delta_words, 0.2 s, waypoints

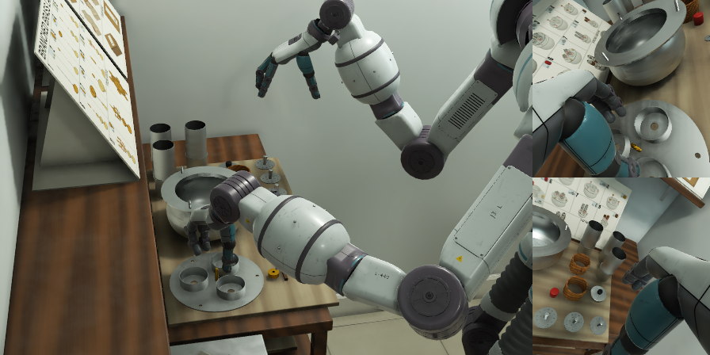R 65 911 1936, 0 100 0, -99 0 12, 119, tips 21 -14 152, 30 130 154, 6 130 155. L -112 1090 1455, 1 100 0, 65 -1 -76, 71, tips 22 -12 154, 34 -103 155, 9 -103 154. Base. Camera 1174, 0 52 85, 100 -1 0

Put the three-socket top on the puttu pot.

R right 0 L down 6 tipaway 0 close 1t500500500i500501500m500501500 B500500500
